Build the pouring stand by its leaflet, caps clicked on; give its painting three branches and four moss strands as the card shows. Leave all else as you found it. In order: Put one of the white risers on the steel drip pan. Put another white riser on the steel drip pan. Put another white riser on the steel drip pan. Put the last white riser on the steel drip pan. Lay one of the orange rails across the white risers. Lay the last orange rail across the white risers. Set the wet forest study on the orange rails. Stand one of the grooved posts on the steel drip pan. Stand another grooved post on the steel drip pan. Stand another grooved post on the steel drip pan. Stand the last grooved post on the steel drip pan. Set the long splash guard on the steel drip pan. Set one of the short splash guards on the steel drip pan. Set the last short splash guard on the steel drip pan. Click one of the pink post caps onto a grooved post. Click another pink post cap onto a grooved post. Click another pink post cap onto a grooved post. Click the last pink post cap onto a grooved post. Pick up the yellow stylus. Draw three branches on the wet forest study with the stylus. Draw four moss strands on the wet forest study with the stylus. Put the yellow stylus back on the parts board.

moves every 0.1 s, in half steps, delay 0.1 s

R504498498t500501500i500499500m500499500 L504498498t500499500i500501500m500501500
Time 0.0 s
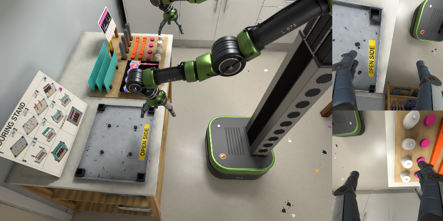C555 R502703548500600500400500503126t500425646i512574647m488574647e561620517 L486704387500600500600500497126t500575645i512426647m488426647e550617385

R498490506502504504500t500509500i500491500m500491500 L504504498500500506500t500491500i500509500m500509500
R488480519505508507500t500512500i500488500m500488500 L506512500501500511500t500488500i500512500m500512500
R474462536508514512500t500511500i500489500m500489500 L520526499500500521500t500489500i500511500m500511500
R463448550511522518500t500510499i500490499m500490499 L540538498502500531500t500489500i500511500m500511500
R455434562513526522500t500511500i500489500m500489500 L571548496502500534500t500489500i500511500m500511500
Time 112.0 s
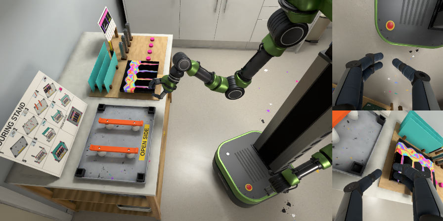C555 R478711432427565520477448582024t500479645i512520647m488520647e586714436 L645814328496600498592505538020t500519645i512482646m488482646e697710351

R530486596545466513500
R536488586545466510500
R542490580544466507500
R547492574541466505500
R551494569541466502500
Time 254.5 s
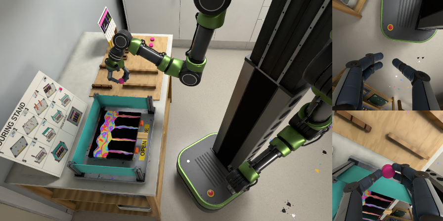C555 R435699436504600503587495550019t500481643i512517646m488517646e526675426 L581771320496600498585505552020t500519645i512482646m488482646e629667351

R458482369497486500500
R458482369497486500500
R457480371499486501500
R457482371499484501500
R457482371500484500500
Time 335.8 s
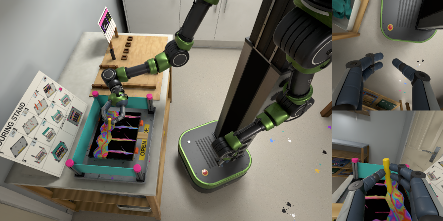C555 R436690368483502401405474516006t500488645i512511646m488512646e510668452 L572771354496600498592505538020t500519645i512482646m488482646e624667377

R501500501
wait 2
R503504503500500497500
R503508503
R501512501500500497500
R501512501
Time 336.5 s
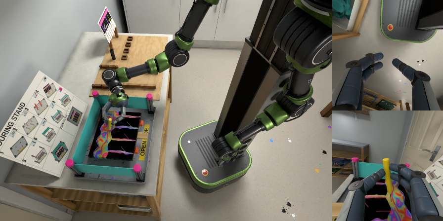C555 R436691369483503401404475516006t500488645i512511646m488512646e509668452 L572771354496600498592505538020t500519645i512482646m488482646e624667377

R501510501
R503506500
R506504500
R513502501
R524500500
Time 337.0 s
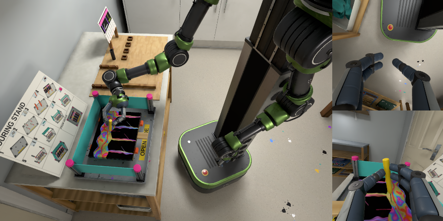C555 R436693369483503401404476516006t500488645i512511646m488512646e509668451 L572771354496600498592505538020t500519645i512482646m488482646e624667377

R534500498
R541498496
R545500497
R542498498
R538500496499500499500
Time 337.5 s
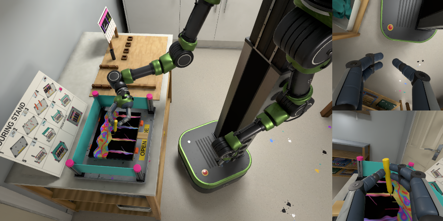C555 R444693368483503402404475516006t500487645i512511646m488512646e517671453 L572771354496600498592505538020t500519645i512482646m488482646e624667377

R527498497
R516496501
R507492501
R501486499
R488484487
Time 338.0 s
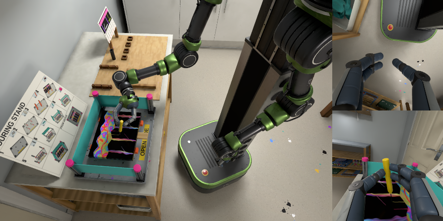C555 R448693368483503401404476516006t500487645i512511646m488512646e521672454 L572771354496600498592504538020t500519645i512482646m488482646e624667377

R473484470
R456490453
R447494442
R447502442
R453506450
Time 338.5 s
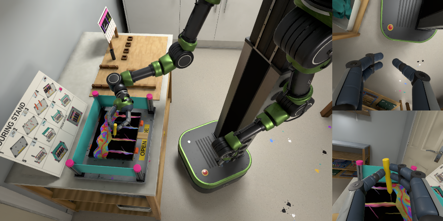C555 R441690361483502401404476516006t500487645i512511646m488512646e513669450 L572771354496600498592505538020t500519645i512482646m488482646e624667377

R470510468
R486510485
R499510499
R503506503
R507502501
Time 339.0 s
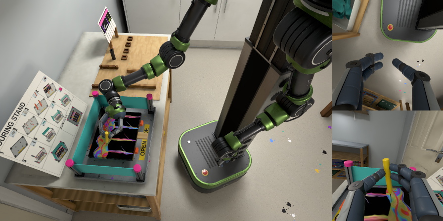C555 R435693354483502401404476516006t500487645i512511646m488512646e504664445 L572771354496600498592505538020t500519645i512482646m488482646e624667377

R511502499
R523500499
R534500498
R542500498
R545500497
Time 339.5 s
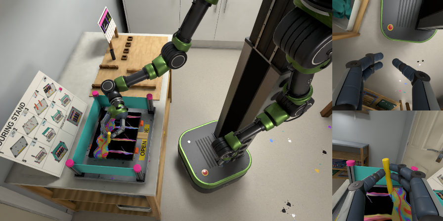C555 R438693353483503401404476516006t500487645i512511646m488512646e507666446 L572771354496600498592504538020t500519645i512482646m488482646e624667377

R542500498
R537498498
R525496499
R516498501
R507492501t500528485i500475486
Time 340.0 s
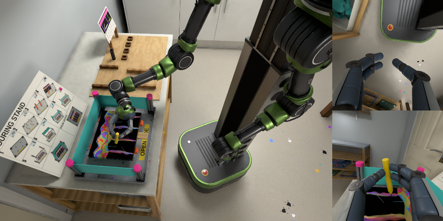C555 R446693353483503402404476516006t500487645i512511645m488512646e514669448 L572771354496600498592505538020t500519645i512482646m488482646e624667377

R504488501
R503488500
hold
R501496501
hold
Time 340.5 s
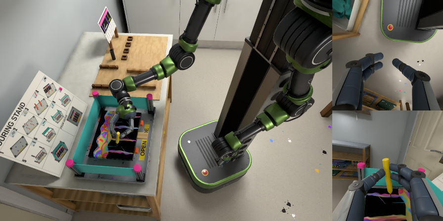C555 R447691353483503401404476516007t500487645i512511646m488511645e515670448 L572771354496600498592505538020t500519645i512482646m488482646e624667377

hold
R502478504
R499456513500502500500
R495438536501508499500
R490434563500516497500
R484440593498524496500
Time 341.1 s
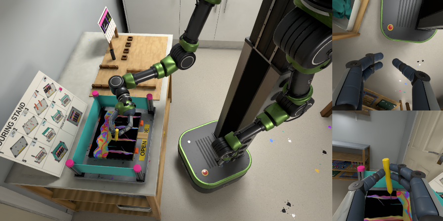C555 R446686355481503402404476517007t500487645i512511646m488511645e517670450 L572771354496600498592504538020t500519645i512482646m488482646e624667377

R480452613498528496500
R477466622498530496500
R475476625497532495500
R476484626497532495500
R475488628497532495500
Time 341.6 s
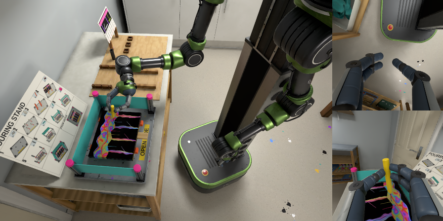C555 R441676378462504408409480536006t500487645i512511646m488511645e529674458 L572771354496600498592505538020t500519645i512482646m488482646e624667377

R475490628497532495500
R475492628496532496500
R475494628496534496500
R475494628496534496500
R475496625496534496500
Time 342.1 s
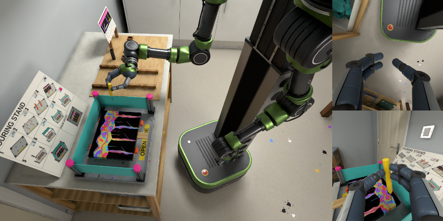C555 R434674410439504421421485560006t500487645i512511646m488511645e541676463 L572771354496600498592505538020t500519645i512482646m488482646e624667377

R473496626496532496500
R473496626496532496500
R473494626496534496500
R473494626497534497500
R473494626497534497500
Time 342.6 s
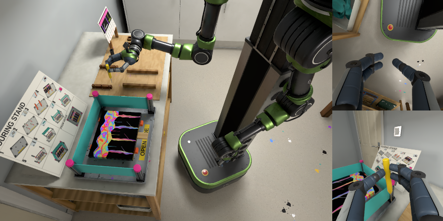C555 R428673435423504436436489576006t500487645i512511646m488511645e543676463 L572771354496600498592505538020t500519645i512482646m488482646e624667377

R473494626496532499500
R473494626494534498500
R473494626494534498500
R473494626494534498500
R472494625496534499500
